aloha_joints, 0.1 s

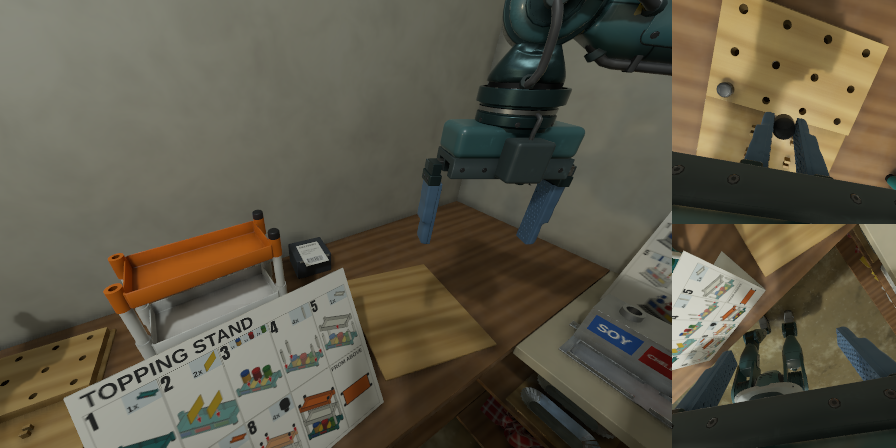R joints 132 41 -102 105 -55 98 -117, 383 -163 1264, 0 0 -100, 0 -100 0, 110. L joints 97 87 -115 71 94 -63 14, 384 658 956, 14 8 -99, 50 -87 0, 22. Torso joints 479. Base. Camera 119 1 1431, 86 1 -51, 1 -100 0
[1.685, 1.514, -2.014, 1.235, 1.646, -1.102, 0.242, 0.20, 2.309, 0.719, -1.774, 1.831, -0.964, 1.716, -2.041, 1.00, 0.479, 0.000, 0.000, 0.000]

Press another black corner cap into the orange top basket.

[1.748, 1.522, -1.939, 1.363, 1.559, -1.235, 0.374, 0.00, 2.310, 0.719, -1.774, 1.832, -0.965, 1.716, -2.041, 1.00, 0.479, 0.000, 0.000, 0.000]
